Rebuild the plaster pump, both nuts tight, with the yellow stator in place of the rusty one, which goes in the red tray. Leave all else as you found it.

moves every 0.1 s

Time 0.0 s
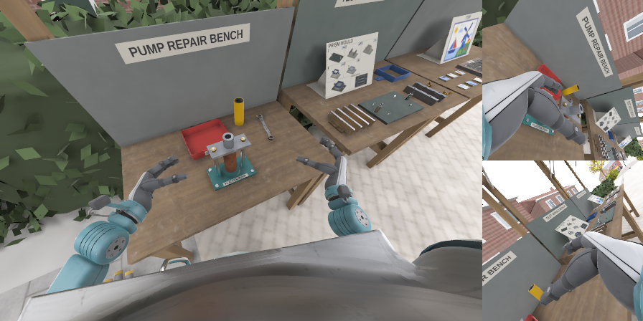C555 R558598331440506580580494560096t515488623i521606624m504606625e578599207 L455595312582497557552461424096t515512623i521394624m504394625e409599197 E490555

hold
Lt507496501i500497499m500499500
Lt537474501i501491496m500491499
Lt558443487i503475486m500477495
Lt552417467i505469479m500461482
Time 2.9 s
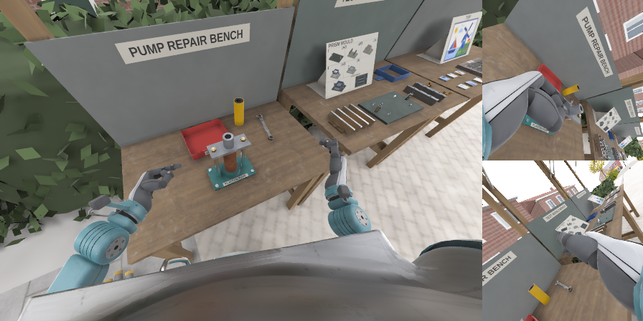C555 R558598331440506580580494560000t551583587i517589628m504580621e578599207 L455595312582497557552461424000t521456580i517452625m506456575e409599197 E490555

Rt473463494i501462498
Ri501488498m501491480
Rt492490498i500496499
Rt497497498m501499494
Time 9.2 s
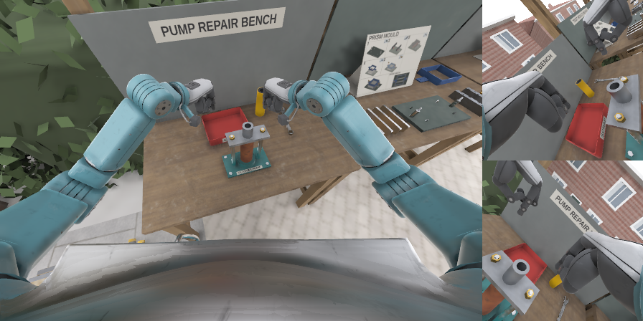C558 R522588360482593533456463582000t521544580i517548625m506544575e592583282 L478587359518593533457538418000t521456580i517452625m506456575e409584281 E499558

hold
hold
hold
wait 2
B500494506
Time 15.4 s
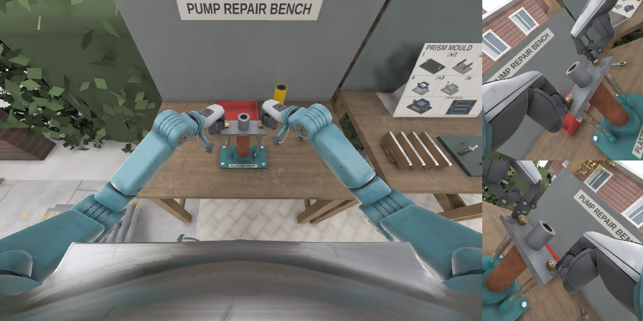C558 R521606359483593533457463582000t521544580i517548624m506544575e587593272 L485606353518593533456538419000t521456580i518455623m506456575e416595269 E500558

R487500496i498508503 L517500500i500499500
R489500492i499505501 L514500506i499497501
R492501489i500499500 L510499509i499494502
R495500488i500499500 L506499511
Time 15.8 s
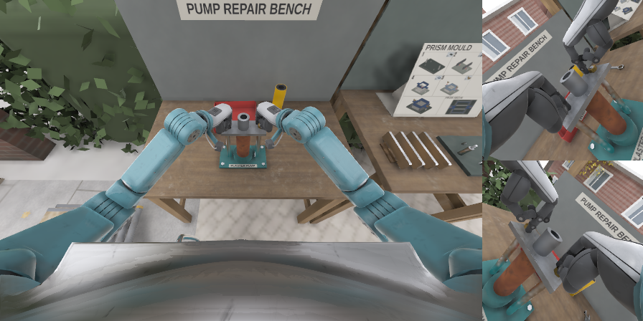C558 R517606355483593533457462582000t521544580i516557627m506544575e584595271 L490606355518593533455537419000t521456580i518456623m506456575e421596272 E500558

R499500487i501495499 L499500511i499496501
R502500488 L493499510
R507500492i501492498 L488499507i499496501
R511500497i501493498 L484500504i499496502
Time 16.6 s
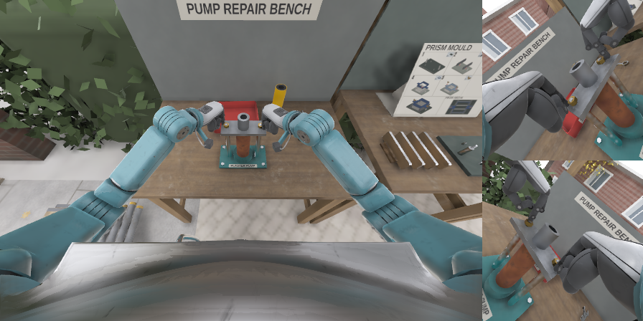C558 R522607354483593533457463582000t521544580i519540621m506544575e588595268 L482606356518593533456538419000t521456581i516445627m506456575e416594271 E500558

R502500515i499504501 L500500490i500504499
R497499514 L505501491i501505499
R491499509i498508503 L511501493i501506498
R488499503i498506502 L517500495i501506498
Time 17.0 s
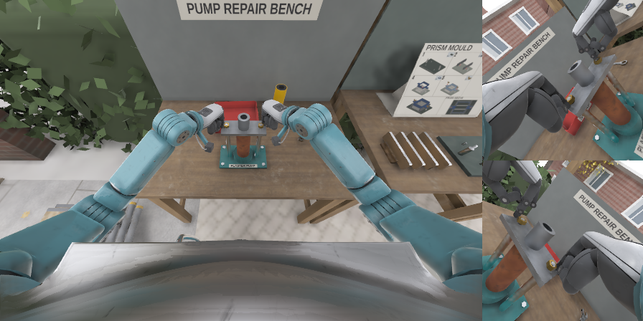C558 R521606359483593533457463582000t521543580i517546624m506544575e587593271 L484606353517593533456537418000t521456581i518455623m506456575e416595269 E500558

R487499496i499505502 L521500498i501504498
R490500492 L517499504i500501500
R491501488 L510500508
R493501485i500497499 L506500510i499495502
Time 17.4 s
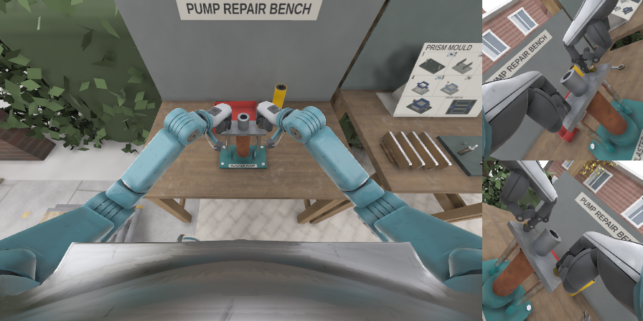C558 R517606356483593534457462582000t521544580i516555626m506544575e584595271 L490606355518593533456537419000t521456580i518458623m506456575e421596271 E500558

R498500485i500496499 L499500510i499496501
R503500488 L494499509
R508500493i500495498 L488499507i499494502
R510500498i501494498 L483500505i499493502
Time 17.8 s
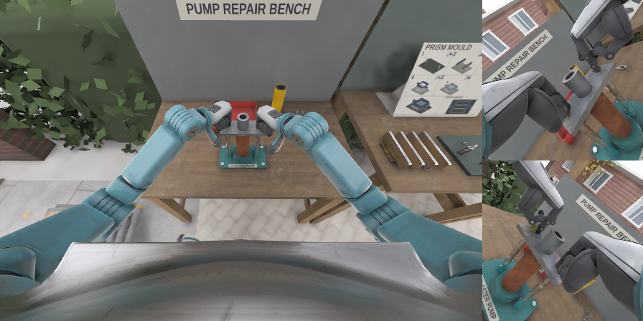C558 R518606351482593533457462582000t521544580i517549625m506544575e585596268 L489606357519593533455538419000t521456581i517451625m506456575e420595273 E500558

R513500504i501495498 L479500502i499496501
R512500509i500499500 L481500496i499500500
R509500512i499500500 L488501490i500502499
R507500514i499501501 L494501488i500503499
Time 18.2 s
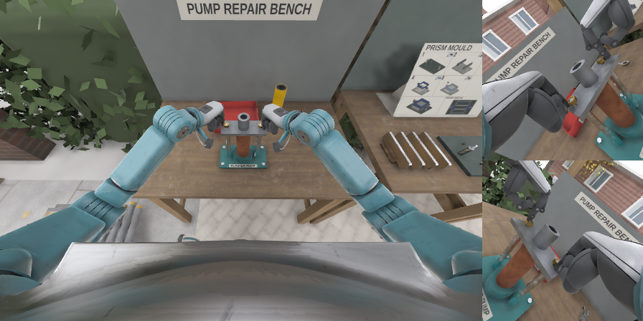C558 R522606354483593533457463582000t521544580i519540621m506544575e588595268 L482606356518593533456538419000t521456581i517449626m506456575e416594271 E500558

R503500515i499504502 L501501490i501504499
R498499515i498507503 L506501492
R492499510i498507503 L511501494i500501500
R488500504i499504501 L516501496i500499500
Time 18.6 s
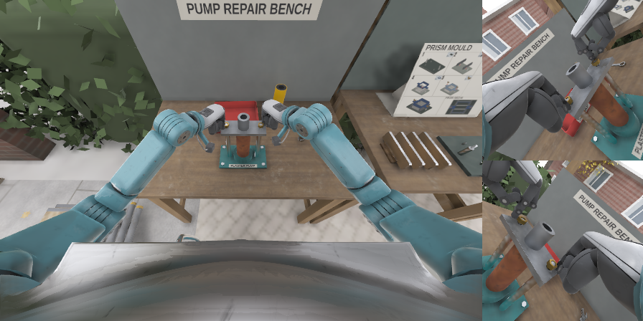C558 R522606359483593533457463582000t521544580i518546624m506544575e587593271 L485606353518593533456538419000t521456581i518456623m506456575e416596269 E500558

R487500497i499504501 L517501501
R487500491i499503501 L513500505i499496501
R488501486i499503501 L508499508i499493503
R492501484 L504499510
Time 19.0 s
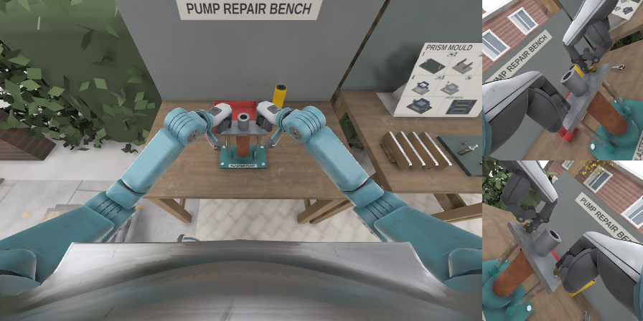C558 R517606355483593533457462582000t521544580i516554626m506544575e584595271 L490606355518593533456537419000t521456581i517453624m506456575e421596271 E500558

R499500485 L499499510i499495502
R504500488i501494498 L494500509i499499500
R508500493i501493498 L489500505i500501500
R510500498i500497499 L487500502
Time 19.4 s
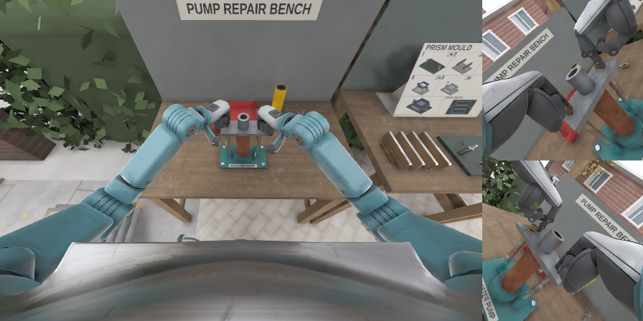C558 R518606351483593533457462582000t521544580i517547624m506544575e585596268 L487606358518593533456538419000t521456581i516447626m506456575e420595273 E500558

R511500503i500497499 L486500498i501505499
R511500508 L487501494
R508500512 L491501491
R505500513 L496500489i500505499
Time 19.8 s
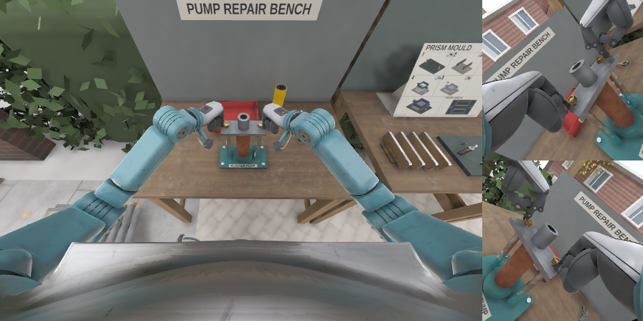C558 R523606355483593533457463582000t521544580i518541622m506544575e588595269 L482606356518593533456538419000t521456581i518453624m506456575e416595271 E500558

R501500514 L501500490
R496500512i499505502 L505501492
R491500507i499505502 L509500495i500499501
R488500502i499505501 L513499498
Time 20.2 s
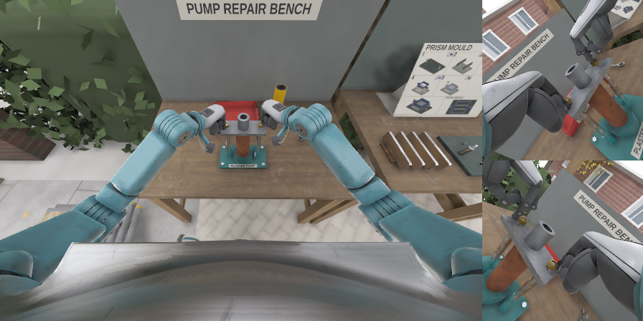C558 R521606359483593533457463582000t521544580i517548625m506544575e586594271 L485606353518593533456537419000t521456581i518455624m506456575e416596269 E500558

R488500497i499504501 L514499502i499498501
R489500492 L513500505
R491501487i499502500 L509500509i499497501
R494501485 L505500511i499496501
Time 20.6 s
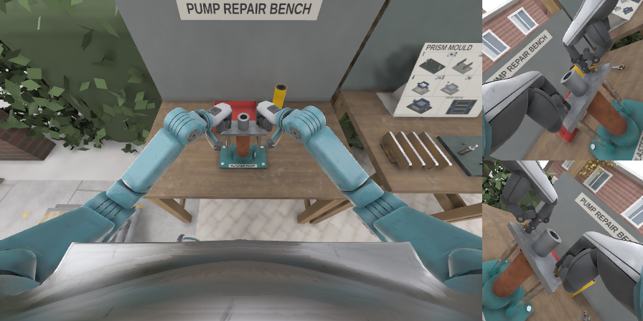C558 R517606355483593534457462582000t521544580i516553626m506544575e583595271 L490606355518593533456537419000t521456581i518456623m506456575e421596271 E500558

R499501485i500497499e506502493 L499500510i499495502
R504500487i500496499 L495499509
R504500493i500498499 L494500506i499496501
Ri500501500
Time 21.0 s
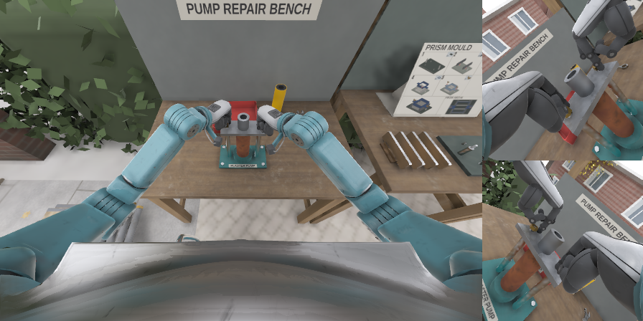C558 R518606351483593533457462582000t521544580i517547624m506544575e586596268 L488606358518593533456538419000t521456581i517449625m506456575e421595273 E500558

hold
Ri500499500 Li500501500
Ri500498500
Ri500499500 L499500500i500502500
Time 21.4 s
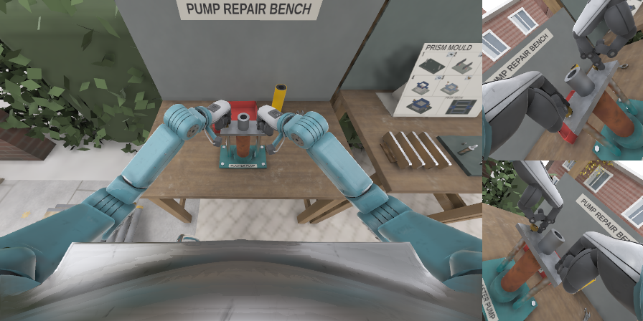C558 R518606351483593533457463582000t521544580i517547624m506544575e586596268 L488606358518593533456538419000t521456581i517448626m506456575e421595273 E500558

R504500499i500501500 L494500500
R508500500 L489500500i500503499
R510500503 L486500498i500503499
R510500507i500502501 L487500495
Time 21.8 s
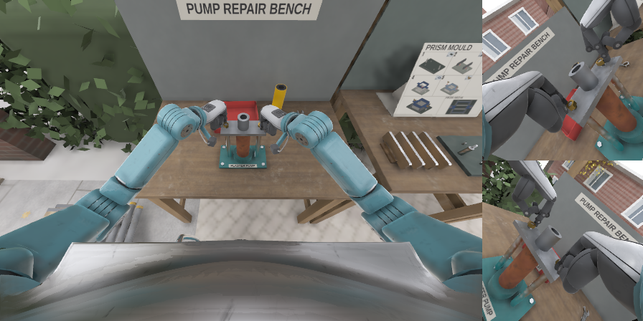C558 R521606352483593533457463582000t521544580i518545624m506544575e588595268 L484606358518593533456538419000t521456581i516447626m506456575e418594272 E500558

R508500511i500502501 L491500491
R506500514i499502501 L495500489i501505499
R500499514 L501500491i501505498e495501496
R495500512i499506502 L505501493i501506498
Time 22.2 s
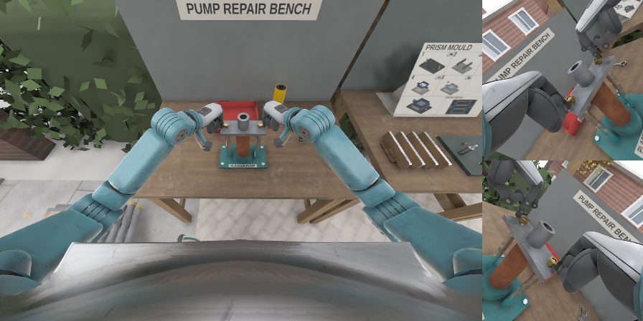C558 R523606357483593533458463582000t521544580i518545624m506544575e588593270 L483606354518593533456538419000t521456580i518454624m506456575e415595270 E500558

R491500507i499506502 L510500495
R489500502 L513500497i500501500
R489500497 L514499501i500498501
R490500493i500501500 L513499505
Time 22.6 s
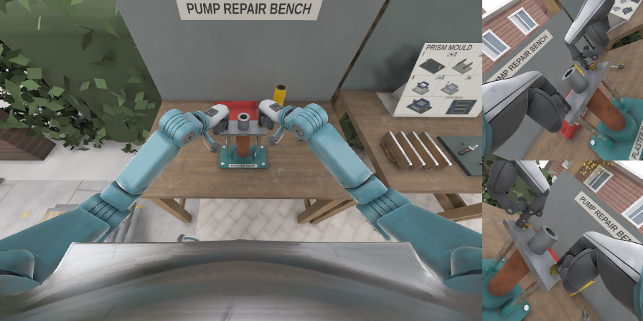C558 R519606358483593533457463582000t521544580i517552626m506544575e585594272 L488606353518593533456537419000t521456580i518457623m506456575e418596270 E500558

R492500489 L509500509i499495502
R495500486i499500500 L505501510i499496502
R500500486i500497499 L499500510i499496501
R504500489 L494499509i499496501
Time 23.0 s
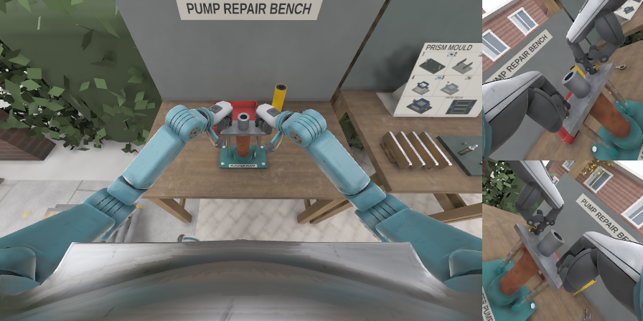C558 R517606352483593533457462582000t521544580i516553626m506544575e584595270 L490606357518593533456538419000t521456581i517452624m506456575e421595273 E500558

R508500493 L489500506
R511500498i500496499 L485501503i499497501
R512500504i500496499 L483501498
R510500509i500496499 L485501494
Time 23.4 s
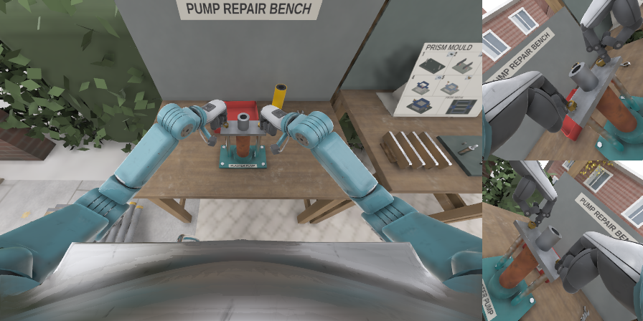C558 R521606352483593533457463582000t521544580i518546624m506544575e588595268 L484605358518593533456538419000t521456581i516447626m506456575e418594273 E500558

R508500512i500499500 L490500491
R506500514 L495500489i500503499
R501499514i499503501 L501500491i500503499
R495499512i499505502 L505501492i500503499
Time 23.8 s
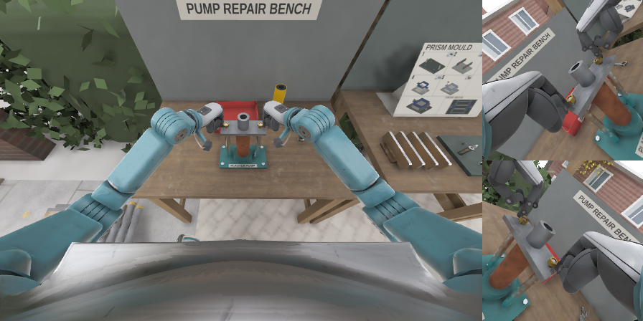C558 R523606357483593533457463582000t521544580i518544623m506544575e588593270 L482605354518593533456538419000t521456581i517452625m506456575e415595270 E500558

R491500507i499503501 L511500494
R489500502 L515500497i500501500
R489500496i499502501 L515500502
R488500492 L513500505i499497501
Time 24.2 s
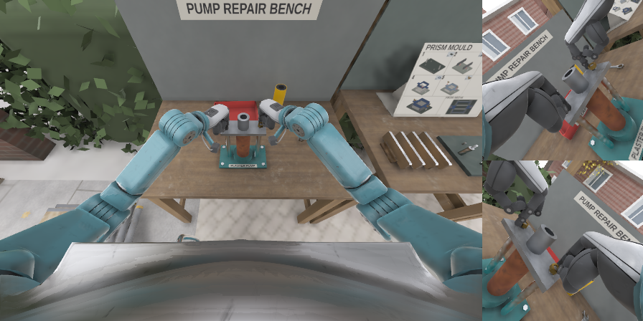C558 R519606358483593533457462582000t521544580i517551626m506544575e585594272 L488606353518593533456537419000t521456580i518457623m506456575e418596270 E500558

R490501487 L509499509i499496501
R494501486i500498499 L505500511i499497501
R500500486i500498499 L499500510
R504500488i500496499 L494500509i499497501
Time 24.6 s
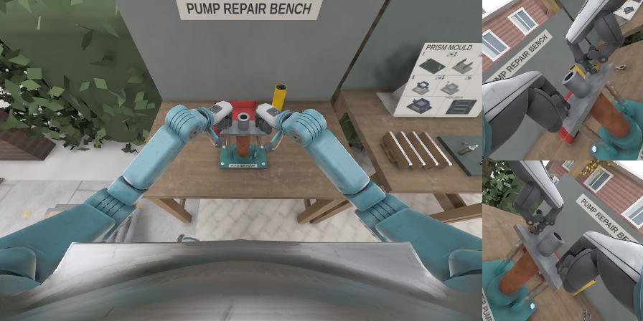C558 R517606352482593533457462582000t521544580i516552626m506544575e584595270 L490605357519593533455538419000t521456581i517453624m506456575e421595273 E500558

R508500492i501496499 L488500506i499497501
R511500498i501495499 L485500503
R512500504i501496499 L484500499
R510498506i500497499 L485499495i500503499
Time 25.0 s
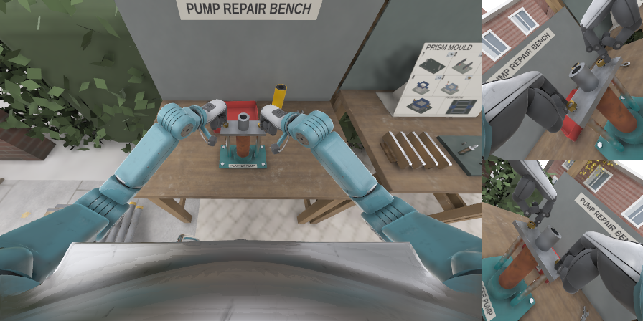C558 R521606352483593533457463582000t521544580i518545624m506544575e588595268 L484605358518593533456538419000t521456581i516447626m506456575e418594273 E500558

R508487503i500500499 L489488496
R506476500499500500500 L493477499499500501500i501504499
R503475501495500497500 L497475501495501504500i500502499
R501480504489499494500 L500480501490501506500
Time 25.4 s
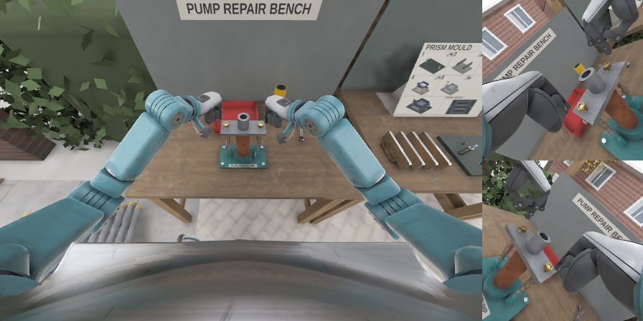C558 R523597353485595529456468584000t521544580i518544623m506544575e589592272 L481597357515595528454532417000t521456581i517453624m506456575e415591276 E500558

R499484506486498493500 L502484500486501507500i500499500
R499485507485498492500 L503485500485502508500i500499500
R499485506485498492500 L503485499485502509500i500499501
R499486506486499492500 L503486499486502508500
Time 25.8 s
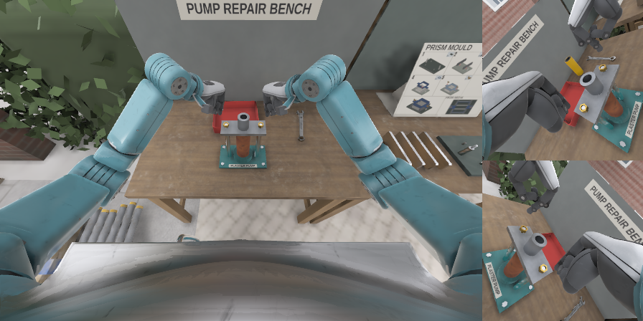C558 R523591355496600507452491587000t521544580i518544623m506544575e584582286 L482591356504600508450509414000t521456581i517452625m506456575e420582288 E500558

R499492504491499495500 L502491499491501505500
R500497501
hold
hold
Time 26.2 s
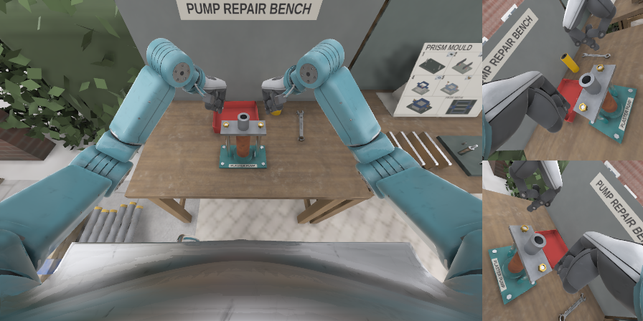C558 R523590355499600502451498587000t521544580i518544623m506544575e582578291 L482589355501600502449502414000t521456581i517452625m506456575e423578292 E500558

hold
Lt499500508i499492503m500500504
Lt498507527i499473504m499497520
Lt496530542i501459503m498475542
Lt495549536i503452498m498452545
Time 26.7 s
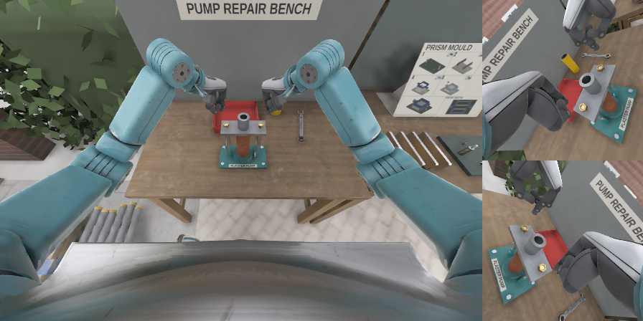C558 R523590355499600502451498587000t521544580i518544623m506544575e582578290 L483589355501600502449503414004t519462606i517431629m505454596e423578292 E500558

Lt496549518i502468497m499442530
Lt498530502i504479495
Lt499514497m500478500
hold
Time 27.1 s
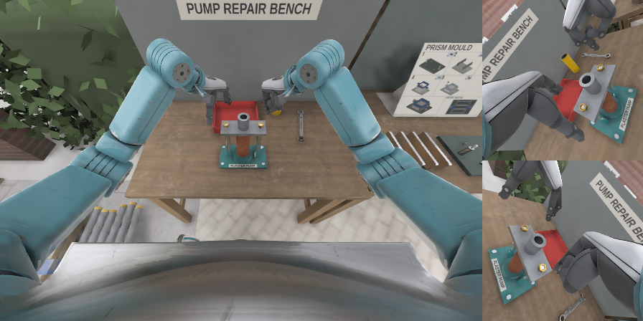C558 R523590355499600502451498587000t521544580i518544623m506544575e582578290 L482590355501600502449503414096t515509624i521398625m504397626e423578292 E500558

hold
Li500496499m500499500
Lt500501500
Ri499506502
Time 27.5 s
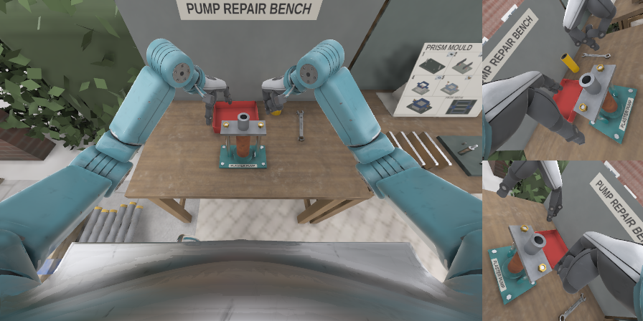C558 R523590355499600502451498587000t521544580i518544623m506544575e582578290 L482590355501600502449503414096t515512623i521395625m504394625e423578292 E500558

Rt500501509i498516504m500500506
Rt498489533i498534506m499506526
Rt495463543i499548502m498531545
Rt495445532i503547498m498556543
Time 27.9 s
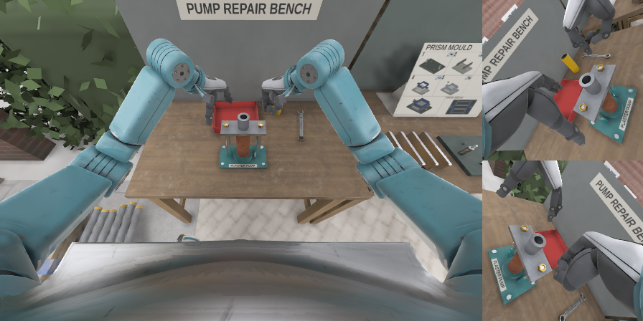C558 R523590355499600502451498587010t519535610i516573629m505549600e582578290 L482590355501600502449503414096t515512623i521394624m504394625e423578292 E500558

Ri503528496m499551525
Rt499475501i502516496m500532507
Rt499491499i503507498m500516500
Rt500496499
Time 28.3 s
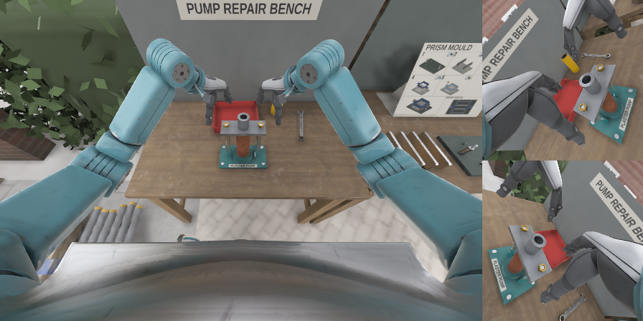C558 R523590355499600502451498587096t516489624i519605624m504601626e582578290 L482590355501600502449503414096t515512623i521394624m504394625e423578292 E500558

hold
R499501500t500504501i501497501m500495500 L500502500500501500500t500497501i500507501m500505500
R496506500500498500500t500510501i500491501m500489500 L503506500500506500500t500491501i500513501m500510500
R494510501500497500500t500515501i500489501m500489500 L505510500500511500500t500489501i500515501m500513500
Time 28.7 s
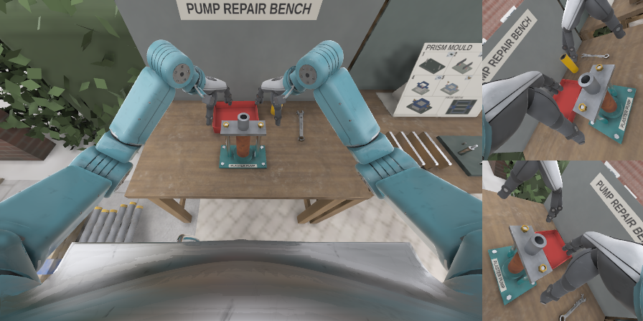C558 R523591355499600502450497587094t516492624i521602625m504600626e582578290 L483591355501600502446503416095t515509624i521401625m504398625e423578292 E500558

R493512501500496500500t500513500i500487500m500489500 L506512500500514500500t500489500i500512500m500513500
R493512500500496500500t499512500i500489500m500488500 L506513501500514500500t500489500i500512500m500512500
R494512500500496500500t499513500i500488500m500488500 L506513500500513500500t500488500i500512500m500512500
R495512500500496500500t500514500i500488500m500488500 L505512500500512500500t500487500i500512500m500512500
